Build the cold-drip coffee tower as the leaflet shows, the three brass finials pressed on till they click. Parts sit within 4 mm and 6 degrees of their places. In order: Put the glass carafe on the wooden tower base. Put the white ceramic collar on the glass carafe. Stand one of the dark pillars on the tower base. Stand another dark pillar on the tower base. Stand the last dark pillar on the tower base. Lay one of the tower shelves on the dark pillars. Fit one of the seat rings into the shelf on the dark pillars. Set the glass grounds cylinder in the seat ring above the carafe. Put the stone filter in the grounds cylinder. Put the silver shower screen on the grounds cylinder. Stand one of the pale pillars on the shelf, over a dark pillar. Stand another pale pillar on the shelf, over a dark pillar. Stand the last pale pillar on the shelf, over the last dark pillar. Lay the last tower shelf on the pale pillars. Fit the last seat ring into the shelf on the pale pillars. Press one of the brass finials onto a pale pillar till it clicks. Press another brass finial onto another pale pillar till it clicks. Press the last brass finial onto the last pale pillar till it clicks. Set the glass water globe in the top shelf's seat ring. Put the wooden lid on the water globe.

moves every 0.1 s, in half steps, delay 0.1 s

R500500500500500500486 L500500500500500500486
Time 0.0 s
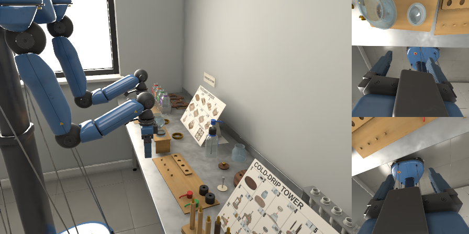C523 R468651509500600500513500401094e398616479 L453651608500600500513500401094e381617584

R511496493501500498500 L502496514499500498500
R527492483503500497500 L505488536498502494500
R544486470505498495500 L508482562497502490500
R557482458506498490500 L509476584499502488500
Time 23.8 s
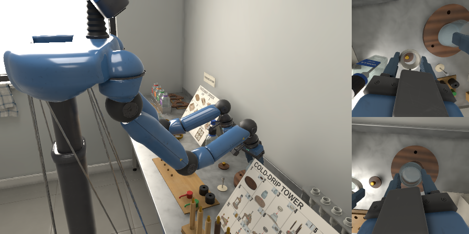C523 R595677522532593520553500415056e508644474 L573674556526597500497500400056e482644553

hold
hold
hold
R506510492
R511520485498500499500
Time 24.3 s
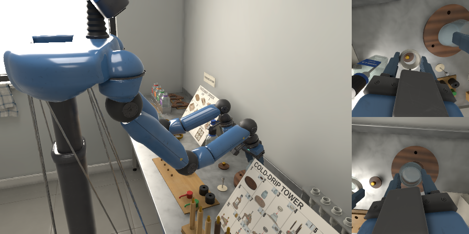C523 R595677522532593520553500415056e508643474 L572674556526597500497500400056e482644553

R507522488
R503516495
R500508500
R498502501
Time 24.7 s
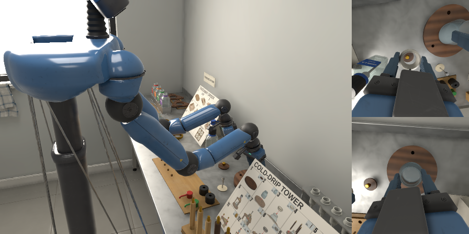C523 R597681520532593519553499415056e508644473 L573674556526597500497501400056e482644553

hold
hold
R498502501501500502515
hold
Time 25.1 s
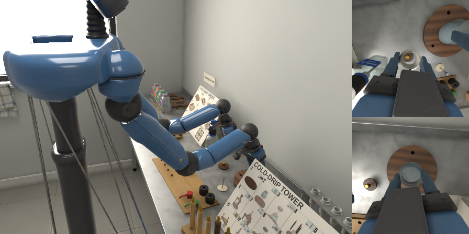C523 R597681520533593519553499415056e508644473 L572673556526597500497501400056e482644553

R498502501500500500500
hold
hold
hold
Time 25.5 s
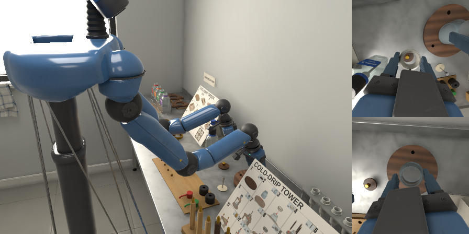C523 R596682520532593519553499415071e508644473 L572674556526597500497501400056e482644553

R500494500
R495476497
R485460491500500500465
R455472477
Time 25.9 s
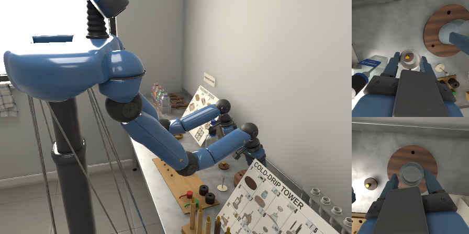C523 R596680520532593519553499415071e508644473 L572674556526597500497500400056e482644553

R422494460 L501498498
R405506450 L516494483500504500500
R402508449 L536490464500508500500
R405508450 L553486443500510500500
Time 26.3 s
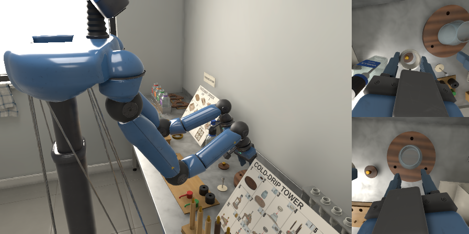C523 R581677512533593519553499415048e496652467 L574673555526597499496500400056e484643552

R409506453 L563484426500512500500
R426502461 L565484417500514500500
R445498473 L560484412499514498500
R471500485498498501500 L551490408498514499500
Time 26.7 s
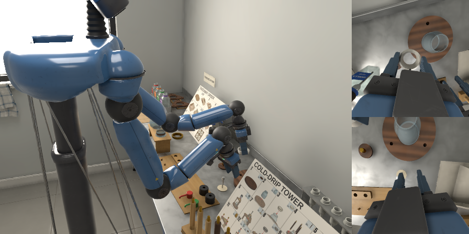C523 R562677502533593519553499415036e480660459 L587670539525597497487500401056e495632546

R491500496 L541500411498514499500
L527516435499510498500
L513530464
R500500500 L504522484500502500500
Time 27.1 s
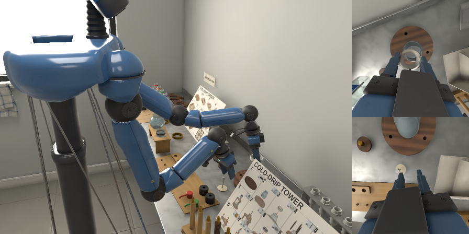C523 R559677501532593519553498415036e477661458 L596671521525597494478500402056e503620538

L499506496
hold
hold
L502512499498500501500
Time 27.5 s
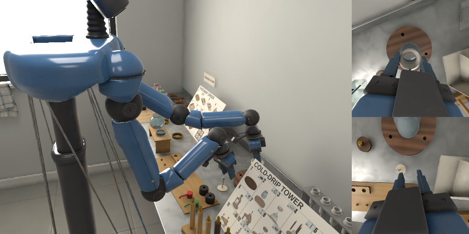C523 R559677501532593519553498415036e477661458 L596674519525597494477500403056e503619537

L503524497
L501524498
L499518498
L498510501
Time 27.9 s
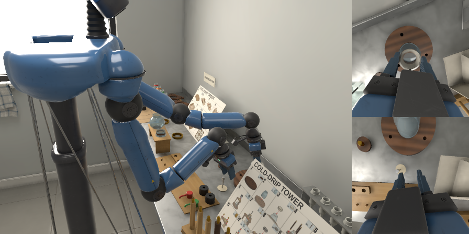C523 R559677501532593519553499415036e477661458 L597678519525597493477499403056e504618537

hold
hold
L500502500498500501514
hold
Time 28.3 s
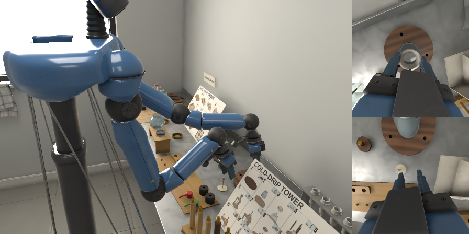C523 R559677501532593519553498415036e477661458 L597679519525597493477499403056e504618537

L500502500500500500500
hold
hold
hold
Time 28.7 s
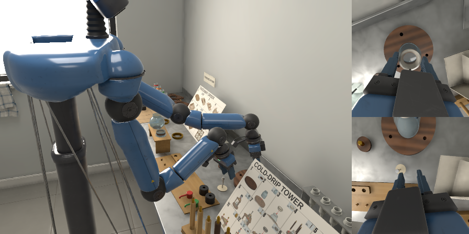C523 R559677501532593519553498415036e477661458 L597679519525597493477499403069e504618537

L498496501500500500478
L498478501
L500458500
L500452500
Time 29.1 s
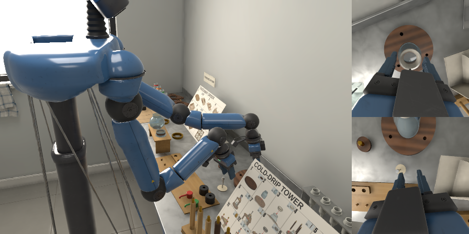C523 R559677501532593519553498415036e477661458 L597677519525597493477499403065e504619537

L499456498
L499474498
hold
hold
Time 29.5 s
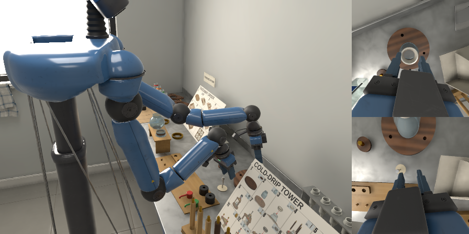C523 R559677501532593519553498415036e477661458 L597669519525597493477499403048e504618537

hold
L500498500
R500490500e500492500 L500490500e498494501
R500476500e500476500 L498476501e498478501
R498460501e500462500 L498460501e498464501
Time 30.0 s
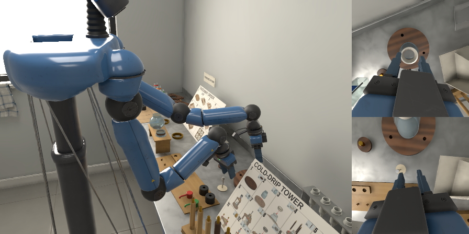C523 R559676501532593519553499415036e477660458 L597667519525597493477499403048e504617537

R498450501e502458501 L500450500e500458500
R498448501e505458503 L500448500e500458500
R500458500e500460500 L500456500e500460500
R500462500e499460498 L500462500e500462500
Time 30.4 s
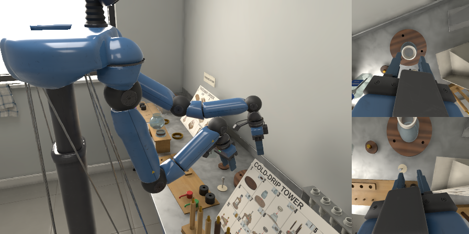C523 R559665501532593519553498415036e478652458 L597656519525597493477499403048e504609537

R499462498e500462500 L500462500e498462501
R500462500e500462500 L500462500e498464501
R500466500e498462499 L498466501e498464501
R498476501e493464496 L498476501e498466501
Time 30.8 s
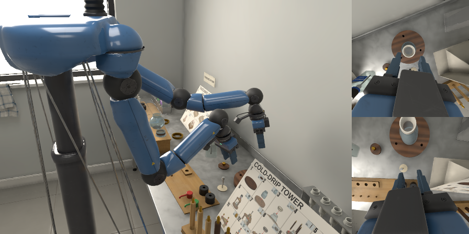C523 R559657501532593519553499415036e478643458 L597648519525597493477499403048e504600537

hold
hold
hold
hold
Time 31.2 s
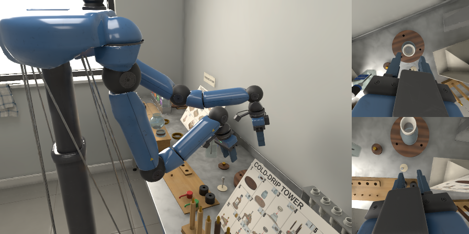C523 R558655501532593519553498415036e477639457 L597646519525597493477499403048e504596537

hold
B500502500
B500509500
B500521500
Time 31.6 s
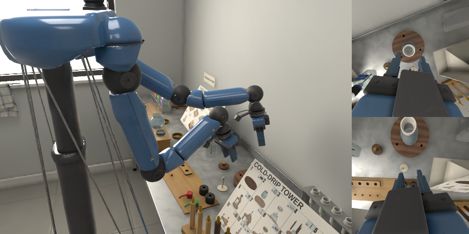C523 R559655501532593519553499415036e477639458 L597646519525597493477499403048e504596537

B500534499
B500545499
B500553500
B500556500
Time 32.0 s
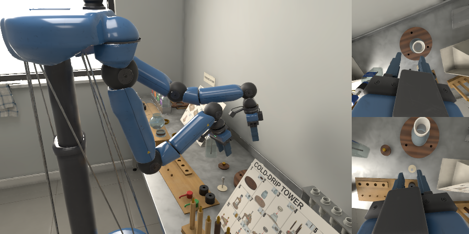C523 R554655516532593519553499415036e473639471 L592646534524597493477499403048e500596550

B501556499
B501552499
B500545500
B500535500
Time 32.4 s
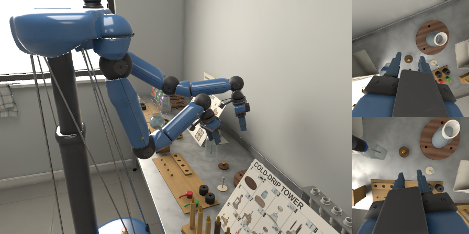C523 R547655540532593518553498415036e466639495 L585646559525597493477498403048e493596574

B500524500
B500511500
hold
hold
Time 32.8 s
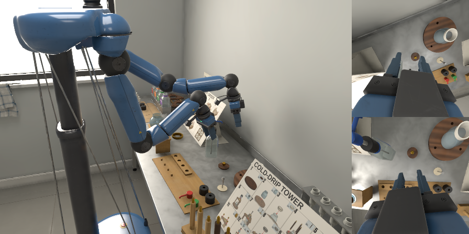C523 R544655550533593518553498415036e463639506 L582646568525597492477498403048e490596585

R504484476502504499500 B500501500
R507468463500510500500
R512466441499516498500
R514474418499522498500
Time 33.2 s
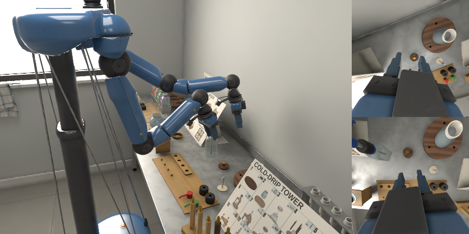C523 R546651542534593517549499413036e464638505 L583646566524597493477499403048e490596585

R517484398500528500500
R521490391501528502500
R521492389501528502500
R520494394498528501500
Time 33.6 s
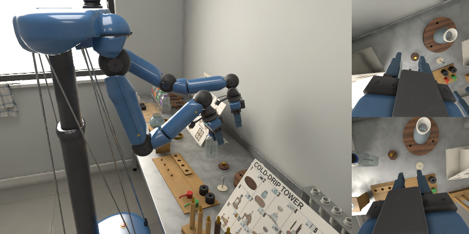C523 R550647520536593511530499405036e464639501 L583646567525597493477499403048e490596585

R519496398498530501500
R517496398499530502500
R514498395499528502500
R514500393499528502500
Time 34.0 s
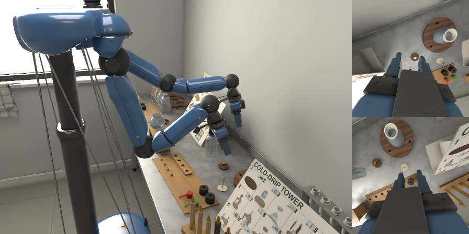C523 R554646497536593502508499400036e467638496 L583646567525597493477499403048e490596585

R512500394499528504500
R510500394499528504500
R507500393501526502500
R504500396501526502500
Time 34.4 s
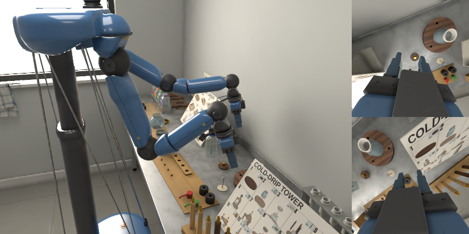C523 R556647473534594495487499401036e471637490 L583646567525597493477499403048e490596585

R502498394499526504500
R500498395499524504500
R495498394501524504500
R491496395501524504500
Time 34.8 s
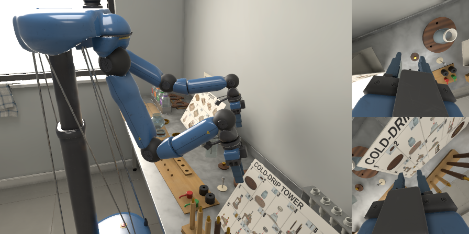C523 R556647449529595490469500405036e476634483 L583646567525597493477499403048e490596585

R489496395502522506500
R486496398502522506500
R482494399503522503500
R480492398503522503500
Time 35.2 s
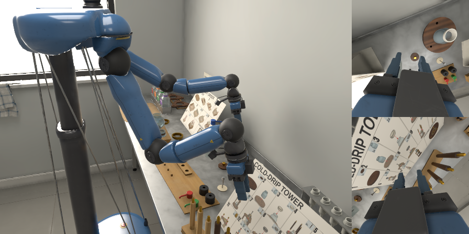C523 R553646426524596487453500412036e481630472 L583646567525597493477499403048e490596585

R475492397502522506500
R472494400503520505500
R469496403503520505500
R466498410503520505500
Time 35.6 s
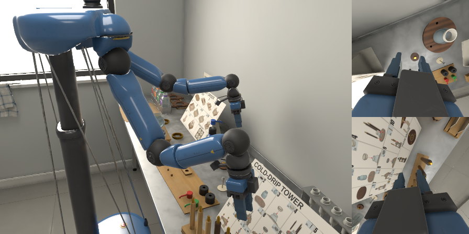C523 R548645403518598487439501421036e484624460 L583646567525597493477499403048e490596585

R470506433503514505500
R479514458503508503500
R489510480
R497502495500502500500
